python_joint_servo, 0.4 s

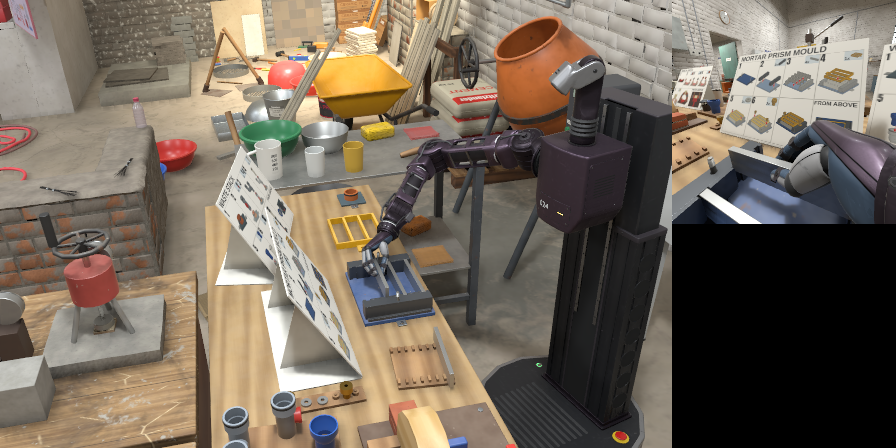R joints 60 63 -82 102 43 -14 85, 557 -164 78, 21 70 -69, 98 -11 18, 3, tips 13 31 103, 18 48 106, 4 46 104, -11 44 102, -23 43 91. Torso joints 598. Base. Camera 1219 1140 1031, -34 -81 -48, -91 41 -6
arm.servo_j([1.055, 1.094, -1.424, 1.778, 0.743, -0.236, 1.477])
arm.gripper.move(0.003)
arm.move_thumb(0.013, 0.031, 0.103)
arm.move_index(0.018, 0.048, 0.106)
arm.move_middle(0.004, 0.046, 0.104)
arm.move_ring(-0.011, 0.044, 0.102)
arm.move_little(-0.023, 0.043, 0.091)
torso.move(0.598)
base.move(0.000, 0.000, 0.000)

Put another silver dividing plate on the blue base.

arm.servo_j([1.020, 1.089, -1.416, 1.751, 0.733, -0.180, 1.475])
arm.gripper.move(0.000)
arm.move_thumb(0.015, 0.070, 0.078)
arm.move_index(0.016, 0.019, 0.089)
arm.move_middle(0.004, 0.036, 0.099)
arm.move_ring(-0.010, 0.038, 0.099)
arm.move_little(-0.023, 0.042, 0.090)
